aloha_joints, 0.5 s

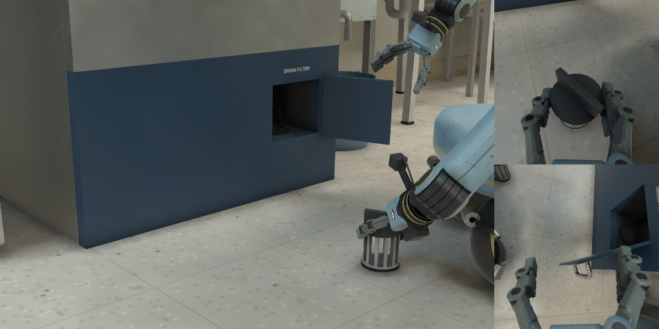R joints -40 49 119 0 -6 174, 272 -336 291, 60 29 -74, 73 -58 36, 104. L joints 14 2 51 -98 51 -130, 337 92 72, 31 -75 -59, -92 -38 0, 68. Torso joints 19. Camera 495 1320 548, 7 -96 -27, -100 -8 0
[0.250, 0.039, 0.898, -1.706, 0.888, -2.273, 0.66, -0.690, 0.851, 2.082, 0.003, -0.113, 3.030, 1.00, 0.019]

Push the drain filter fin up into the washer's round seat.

[0.287, -0.097, 0.989, -1.839, 0.718, -2.058, 0.57, -0.620, 0.730, 2.161, 0.364, -0.251, 2.597, 1.00, 0.019]
